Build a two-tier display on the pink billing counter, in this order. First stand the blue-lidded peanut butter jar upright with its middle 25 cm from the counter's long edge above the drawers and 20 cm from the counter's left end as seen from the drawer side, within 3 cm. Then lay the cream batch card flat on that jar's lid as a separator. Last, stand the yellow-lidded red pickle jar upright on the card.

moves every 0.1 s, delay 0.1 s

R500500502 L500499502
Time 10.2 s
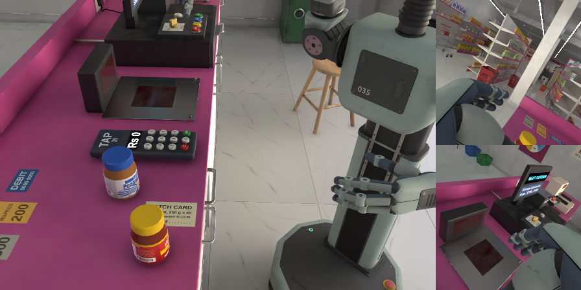C539 R475580481461591488471500596080t513490603i518589604m503590605r489590602e556538496 L550599358426517566567509573081t513510603i518411604m503411605r489410602e667581370

R499502500500499500500
R497505498499497501500
R493511494498494502500
R489517489497490502500
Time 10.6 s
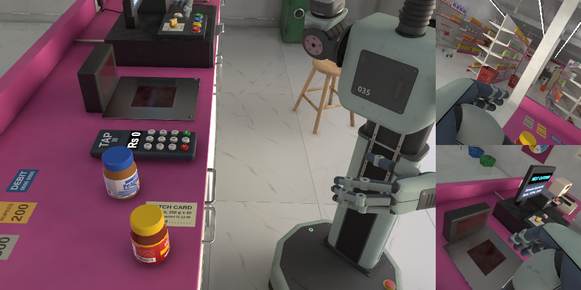C539 R474582480461591486468500595080t513490603i518589604m503590605r489590602e556538497 L550599358426517566567508573081t513510603i518411604m503411605r489410602e667581370

R485523485496487503500
R482528483496485504500
R481530481496484504500
R481530479495483504500
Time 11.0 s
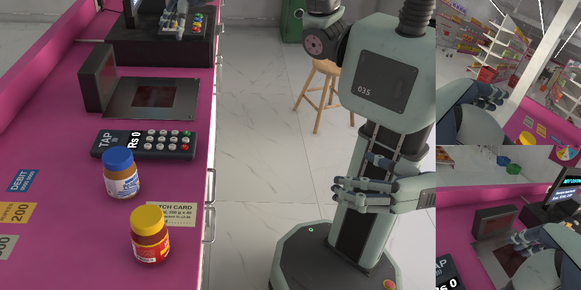C539 R467593472461588474449503586080t513490603i518589604m503590605r489590602e550538504 L550599359426517566567508573081t513510603i518411604m503411605r489410602e667581370

R480530479495483504500
R480530480495483504500
R481529480495484504500
R481529480496484504500
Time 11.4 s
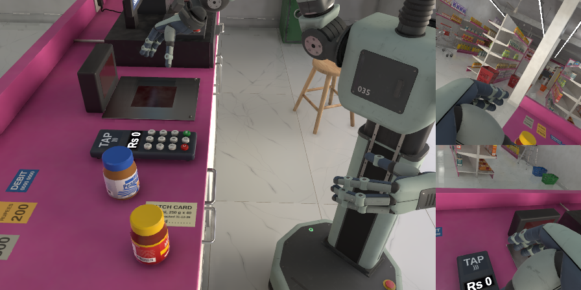C539 R459606461465584458429506570080t513490603i518589604m503590605r489590602e539542509 L550599358426517566567508573081t513510603i518411604m503411605r489410602e667581370

R480530480496483504500 L501499501
R480530480495483504500
R480530480495484504500
R480530480496484504500
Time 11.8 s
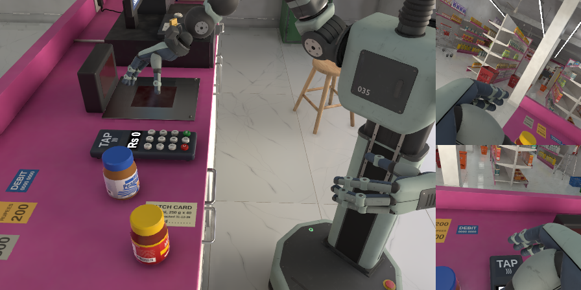C539 R451620451473578444413506549080t513490603i518589604m503590605r489590602e528548512 L550599358426517566567508573081t513510603i518411604m503411605r489410602e667581370

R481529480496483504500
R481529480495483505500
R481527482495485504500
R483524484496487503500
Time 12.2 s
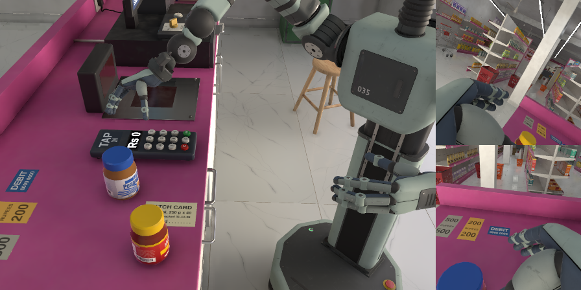C539 R443633441484573433403503526080t513490603i518589604m503590605r489590602e515559512 L550599358426517566567508573081t513510603i518411604m503411605r489410602e667581370

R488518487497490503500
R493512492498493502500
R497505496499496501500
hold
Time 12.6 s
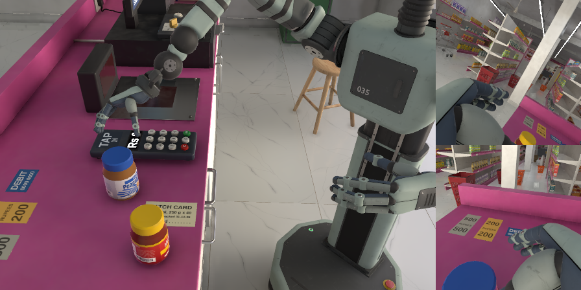C539 R438640435491570429401500513080t513490603i518589604m503590605r489590602e508568511 L550599358426517566567508573081t513510603i518411604m503411605r489410602e667581370

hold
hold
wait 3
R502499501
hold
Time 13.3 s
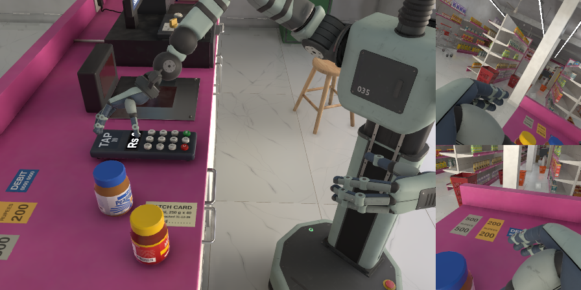C539 R438640435492570429401500512080t513490603i518589604m503590605r489590602e508569511 L550599358426517566567508573081t513510603i518411604m503411605r489410602e667581370

hold
R501499500
R500499497
R500499493
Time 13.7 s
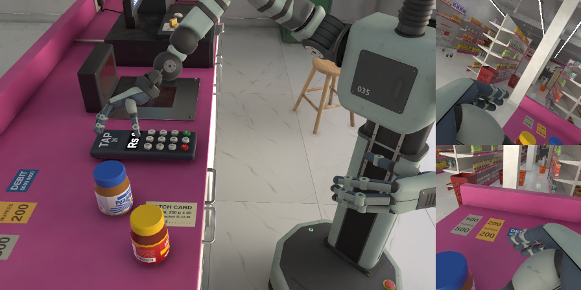C539 R438640435492570429401500512080t513490603i518589604m503590605r489590602e508569511 L550599359426517566567508573081t513510603i518411604m503411605r489410602e667581370

R500499487
R500498482
R499498481
R499498481500499501500
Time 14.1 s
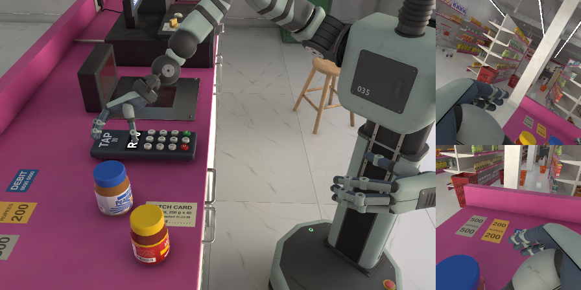C539 R438640428492570429401501512080t513490603i518589604m503590605r489590602e508569506 L550599358426517566567508573081t513510603i518411604m503411605r489410602e667581370

R499499486
R500498491
hold
R501499500
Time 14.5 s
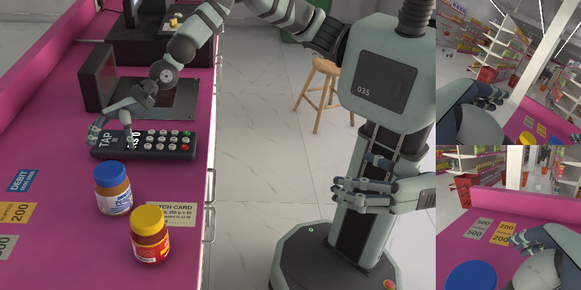C539 R437639422492570429401500511080t513490603i518589604m503590605r489590602e508571500 L550599358426517566567508573081t513510603i518411604m503411605r489410602e667581370

hold
hold
R500502498
R500506495
R500512490
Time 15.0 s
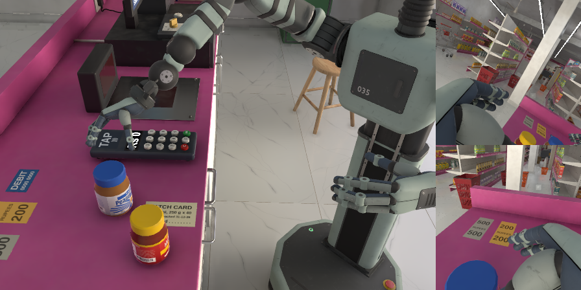C539 R437640422492570429401500511080t513490603i518589604m503590605r489590602e508571499 L550599359426517566567508573081t513510603i518411604m503411605r489410602e667581370

R498517486500501500500
R498519484
R498518484
R499514488
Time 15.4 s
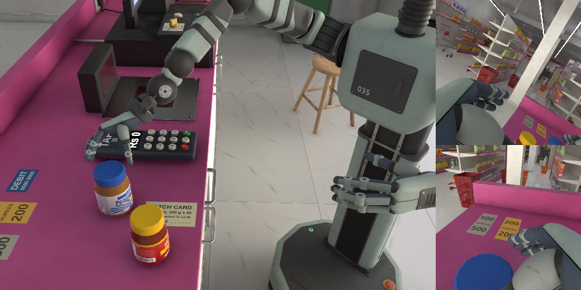C539 R436647416491570429401500512080t513490603i518589604m503590605r489590602e506577492 L550599358426517566567508573081t513510603i518411604m503411605r489410602e667581370

R500508494
R501503498
hold
hold
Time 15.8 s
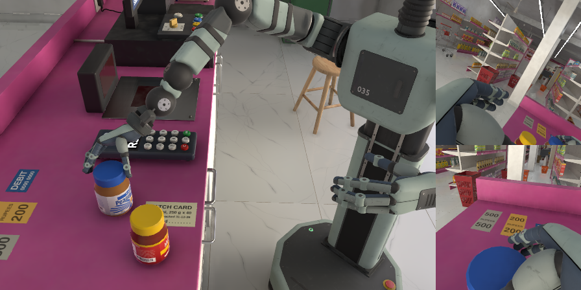C539 R436651412491570429401500512080t513489603i518589604m503590605r489590602e506581488 L550599358426517566567508573081t513510603i518411604m503411605r489410602e667581370

R500499501
Rt500502501i500498501m500498500r500498500
Rt500501500i500495501m500495500r500495500
Rm500495500
Rt500499500i500495500m500495500r500495500
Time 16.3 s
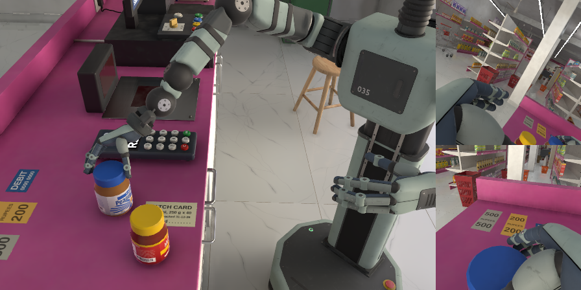C539 R436651412491570429401500512080t513491603i518585605m503586605r490586602e506581488 L550599358426517566567508573081t513510603i518411604m503411605r489410602e667581370

Rt500499500i500495500m500495500r500495500
Ri500495500m500495500r500495500
Ri500495500m500495500r500495500
Ri500495500m500495500r500495500
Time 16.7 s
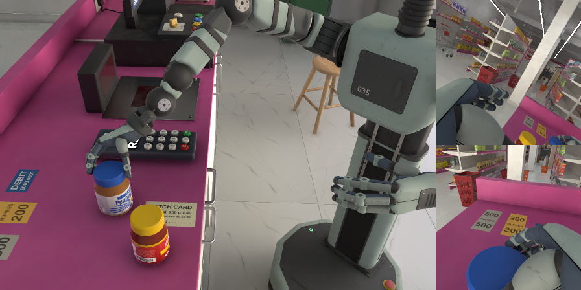C539 R436651412491570429401500512078t513489603i518579605m503580605r490580602e506581488 L550599358426517566567508573081t513510603i518411604m503411605r489410602e667581370

Ri500495500m500495500r500495500
Ri500495500m500495500r500495500
Ri500499500m500495500r500495500
Rt500510503i500495500m500498500r500495500
Rt500523504i500489500m500496500r500497500
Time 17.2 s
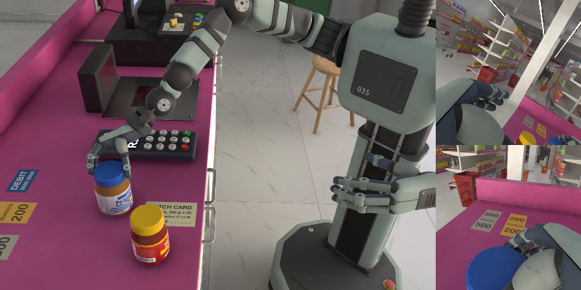C539 R436651412491570429401500512073t513489603i518574605m503575605r490573602e506581488 L550599358426517566567508573081t513510603i518411604m503411605r489410602e667581370

Rt501532503i500484499m500493499r500496500
Rt500530503m500492499
R500499501t500530502i499481498m500488498r500495500
R500498501
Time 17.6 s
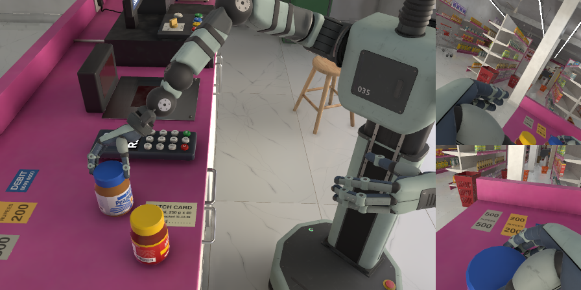C539 R436651412491570429401500512068t514494605i518574605m503575605r489573602e506581488 L550599358426517566567508573081t513510603i518411604m503411605r489410602e667581370

R499494501t499529502
R498489499m501489499r501495500
R495485495
R493484490
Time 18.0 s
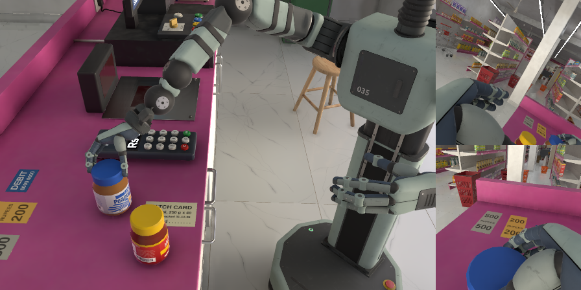C539 R435649411491570429401500512067t512494604i517573605m503575605r489573602e506580488 L550599358426517566567508573081t513510603i518411604m503411605r489410602e667581370

R489486486
R486491482
R485499483
R488505486499500500500
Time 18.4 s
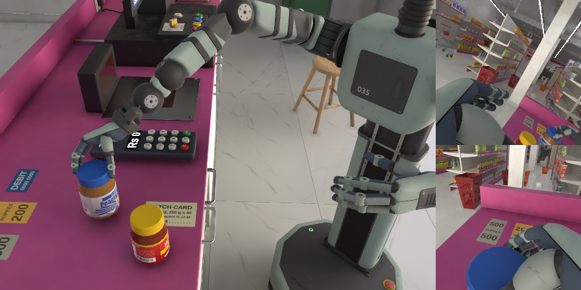C539 R429645404491570429401500512067t512494604i518573605m503575605r489573602e507584482 L550599358426517566567508573081t513510603i518411604m503411605r489410602e668581370

R493507491
R497507496
R499505499
R500502501 L502499502
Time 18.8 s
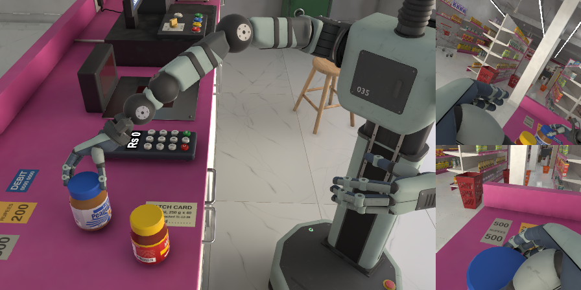C539 R426649399492570429401500512067t512494604i518573605m503575605r489573602e507593476 L550599358426517566567508573081t513510603i518411604m503411605r489410602e668581370

R501500502
hold
hold
hold
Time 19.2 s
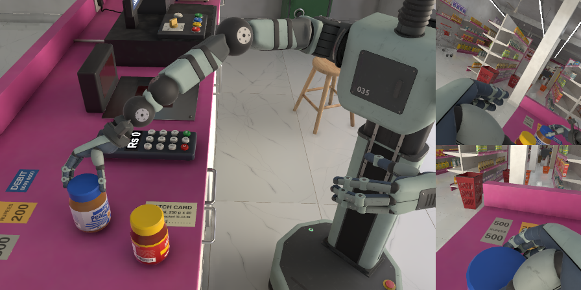C539 R426650399492570429401500512067t512494604i518573605m503575605r489573602e507595476 L550599358426517566567508573081t513510603i518411604m503411605r489410602e668581370

hold
R502497504
hold
hold
R502498502
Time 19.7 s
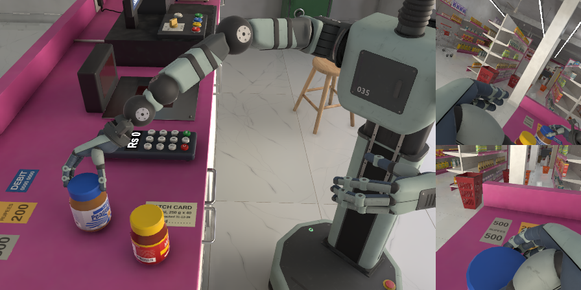C539 R426650400491570429401500512067t512494604i518573605m503575605r489573602e507594476 L550599358426517566567508573081t513510603i518411604m503411605r489410602e668581370

hold
R502499501t501521503i499486499m500492499r500496500
R501501501t500507502i500495500m500497500r500499500
R501503501t501500500i500501500m500501500r500501500
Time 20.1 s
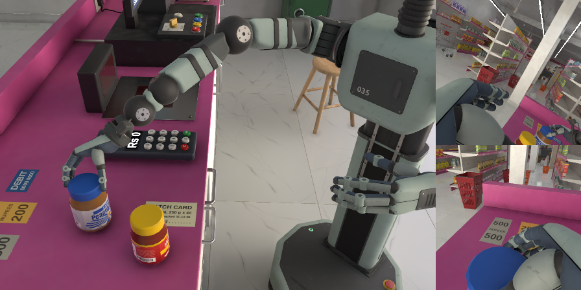C539 R426650400491570429401500512068t512493604i518573605m503575605r489573602e507594476 L550599358426517566567508573081t513510603i518411604m503411605r489410602e668581370

R502502502t500501500
Rt500501500i500501500m500501500r500501500
Rt499500500m500501500r500501500
R502499503t500498499i500503500m500503500r500503500
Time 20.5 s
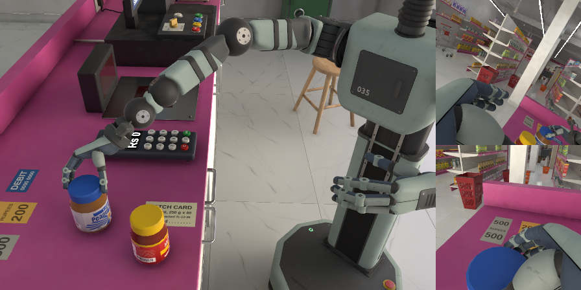C539 R426651400491569429401500512071t512492604i518575605m503577605r489575602e507595476 L550599358426517566567508573081t513510603i518411604m503411605r489410602e668581370

R502496507i500509500m500509500r500509500
R502491511i500514498m500512500r500511500
R504484517t501499500r500512500
R505478523i500505499
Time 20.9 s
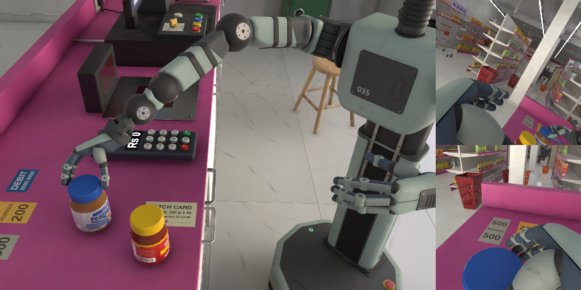C539 R426649402491570429401500512080t512490603i518585605m503585606r489583603e506592478 L550599358426517566567508573081t513510603i518411604m503411605r489410602e668581370

R505473528
R505473529i500499501
R504478524
R503485516
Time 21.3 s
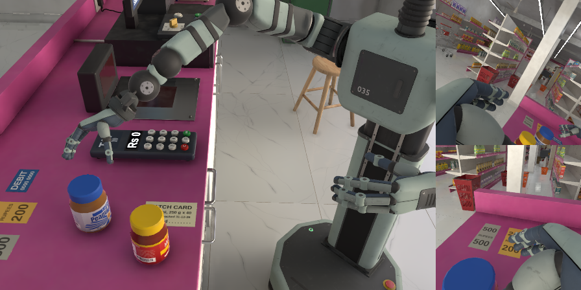C539 R428639413491569429401500512080t513490603i518590604m503590605r489591603e506579489 L550599359426517566567508573081t513510603i518411604m503411605r489410602e668581370

R502492508
R501497503
hold
hold
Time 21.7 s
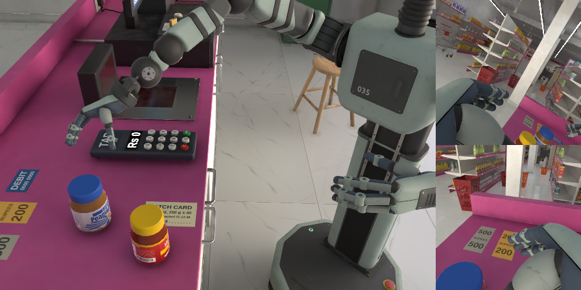C539 R428635417491570429401500512080t513490603i518589604m503590605r489591603e507575493 L550599358426517566567508573081t513510603i518411604m503411605r489410602e667581370

hold
hold
hold
R500500500
hold
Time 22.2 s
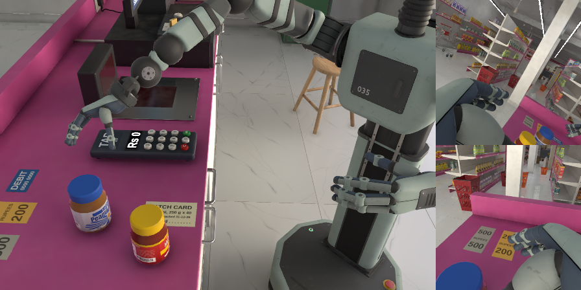C539 R428635417491570429401500512080t513490603i518589604m503590605r489591603e507575493 L550599359426517566567508573081t513510603i518411604m503411605r489410602e667581370

hold
hold
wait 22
R505501501500500499500t500507501i500495501m501497500r500497500
R511505500500501497500t500510501i500491501m501494500r500494500
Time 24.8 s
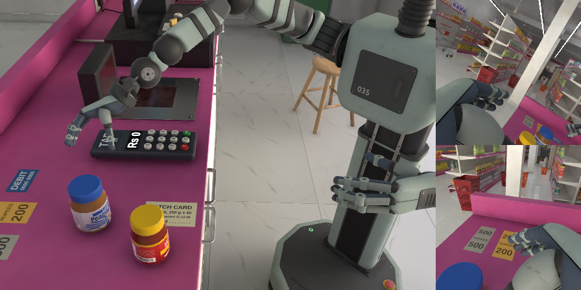C539 R428635416491570429401500512080t513490603i518589604m503590605r489591603e507576493 L550599358426517566567508573081t513510603i518411604m503411605r489410602e667581370

R519510499500502494500t500512501i500489501m500491500r500491500
R526514498500502491500t500511500i500490500m500490500r500490499
R531517497500503490500t500511500i500490500m500489500r500489500
R534520497500503489500t500512500i500489500m500489500r500489500
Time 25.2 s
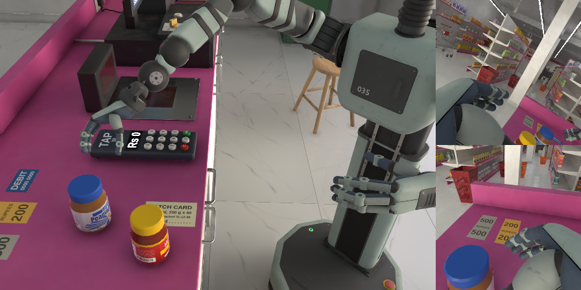C539 R435639416496570429401509514064t513502605i518577605m503581605r489581602e508574493 L550599359426517566567508573081t513510603i518411604m503411605r489410602e667581370

R534522494500503488500t500512500i500489500m500489500r500489500
R533521491500504487500t500512500i500489500m500489500r500489500
R532521487500504488500t500509500i500490500m500489500r500489500
R531521484499503488500t500503500i500495500m500490500
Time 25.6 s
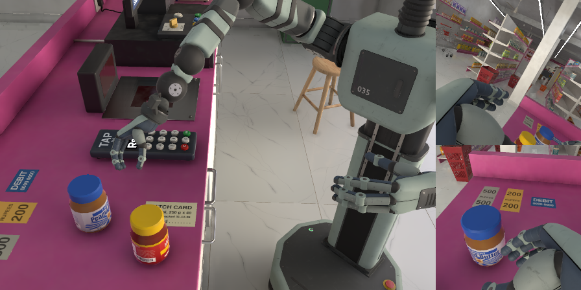C539 R450648413505571429405526520036t513516605i518564605m503567606r489567602e509573492 L550599359426517566567508573081t513510603i518411604m503411605r489410602e667581370

R530522483499503488500t500503500i500496500m500495500r500495500
R528521484500503489500t500501500m500499500r500496500
R525521486500502492500t500507498i500495499m500499499
R521521489500502494500t500501500i500499500m500498500
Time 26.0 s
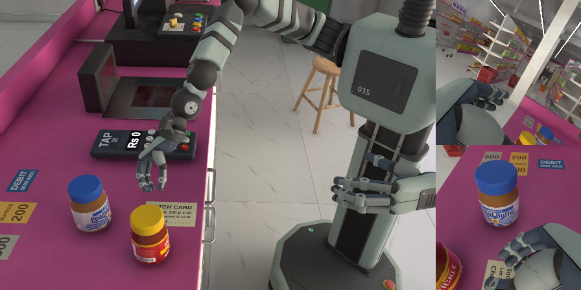C539 R464658406513569429413542524024t513521605i518557605m503559606r489559602e509576486 L550599358426517566567508573081t513510603i518411604m503411605r489410602e667581370

R516520494t500504499i500497499m500498499
R511517497t500498501i500502500m500499500
R508513499
R505507500
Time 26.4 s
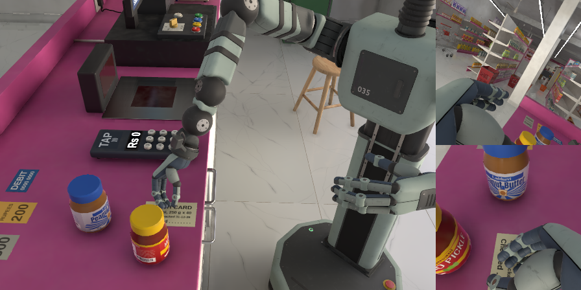C539 R471667403516569429415547526019t513524604i517555605m503557605r489557602e509580481 L550599358426517566567508573081t513510603i518411604m503411605r489410602e667581370

R502503501
hold
hold
hold
hold
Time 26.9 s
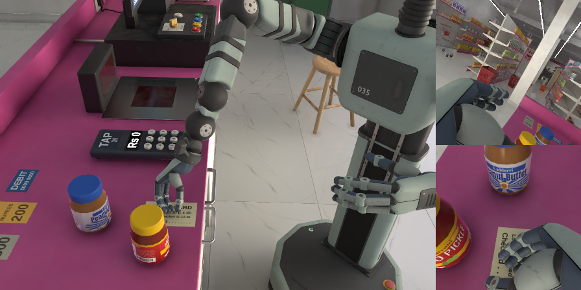C539 R472669402516569429415546526022t513522605i518557605m503557605r489557602e509581480 L550599358426517566567508573081t513510603i518411604m503411605r489410602e667581370

hold
R500500501
hold
hold
R500499502
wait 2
R500501501
R500504501
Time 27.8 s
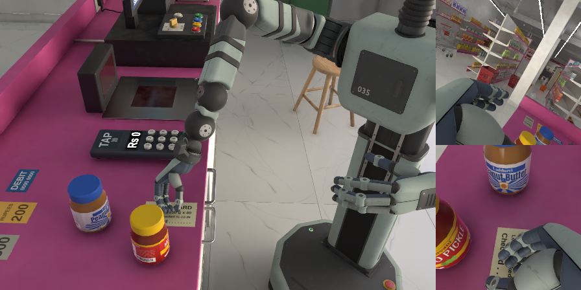C539 R472669402516569429415546526022t513522605i518557605m503557605r489557602e509581480 L550599358426517566567508573081t513510603i518411604m503411605r489410602e667581370

R500505501
R500504501
R501504501
R501504501
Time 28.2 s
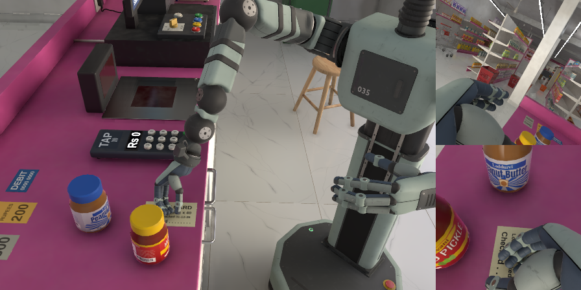C539 R472671402516569429415546526022t513522605i518557605m503557605r489557602e509582480 L550599358426517566567508573081t513510603i518411604m503411605r489410602e667581370

R500504501
R501499501
R501498501
Rr500502500
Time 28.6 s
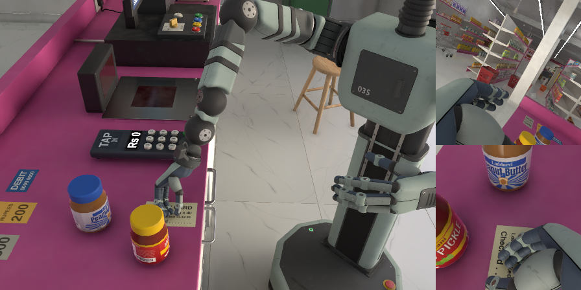C539 R472672402516569429415546526022t513522605i518557605m503557605r490555602e509583479 L550599359426517566567508573081t513510603i518411604m503411605r489410602e667581370

hold
hold
hold
R503501502
R506502501
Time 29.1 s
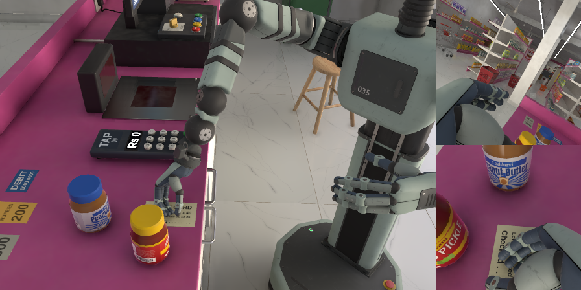C539 R472672402516569429415546526022t513522605i518557605m503557605r490557602e509583479 L550599358426517566567508573081t513510603i518411604m503411605r489410602e667581370

R511502501
R515501501
R518501501r499502501
R520501501
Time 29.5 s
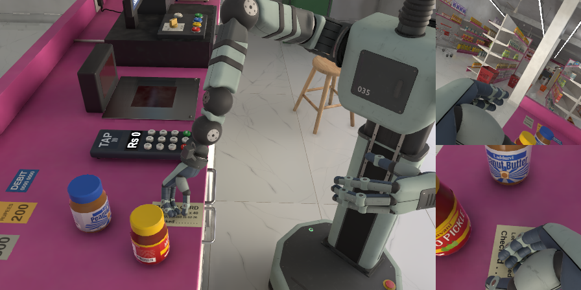C539 R477672402515569429415546526022t513522605i518557605m503557605r490556601e509582479 L550599358426517566567508573081t513510603i518411604m503411605r489410602e667581370

R519501500r499503501
R517501500
R514501501r499503501
R509502501
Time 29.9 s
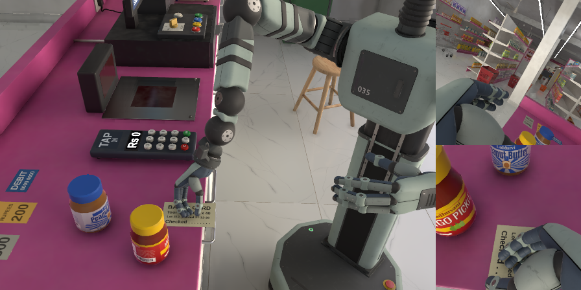C539 R484672402515569429415546526022t513522605i518557605m503557605r490556602e510580478 L550599358426517566567508573081t513510603i518411604m503411605r489410602e667581370

R505502501
Rr500504502
hold
hold
R500497502498502498500
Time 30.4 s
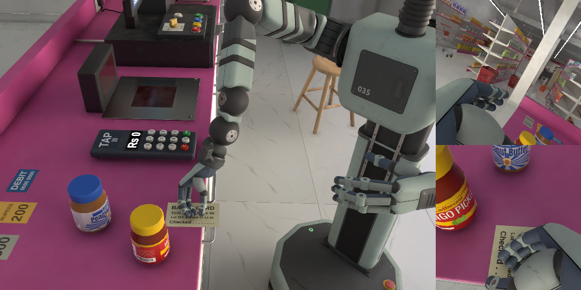C539 R486672402515569429415546526022t513522605i518557605m503557605r490556602e511579478 L550599358426517566567508573081t513510603i518411604m503411605r489410602e667581370

R500493503495505496500r499504501
R501490506492508494500
R505490509490510492500r500499499
R510493513489512491500r500497499
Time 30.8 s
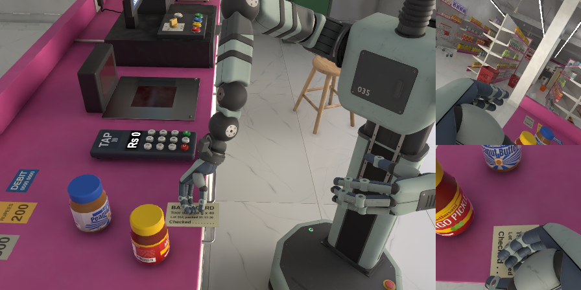C539 R486669403513562422421554530022t513522605i518557605m503557605r489560603e510578482 L550599358426517566567508573081t513510603i518411604m503411605r489410602e667581370

R514497515489512491500
R516499515489512492500
R516500515489512491500
R516500515489512491500
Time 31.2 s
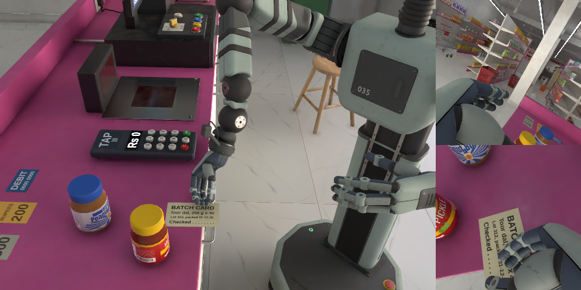C539 R492668409505547412436569533022t513522605i518557605m503557605r489557603e506579490 L550599358426517566567508573081t513510603i518411604m503411605r489410602e667581370

R517500515489512491500
R517500515489512492500
R516500515490512492500
R514502513490511491500
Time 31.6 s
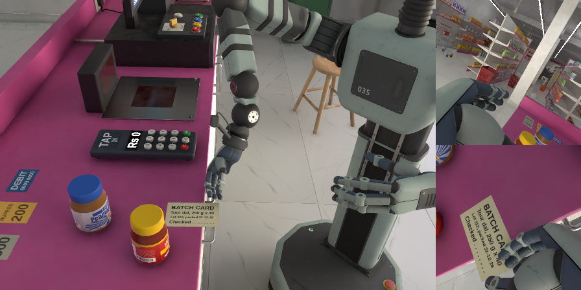C539 R498667415493532406453582531022t513522605i518557605m503557605r489557603e503581497 L550599358426517566567508573081t513510603i518411604m503411605r489410602e667581370

R511505510489511491500
R506509508489512491500
R502511506489512491500
R500512505489512492500
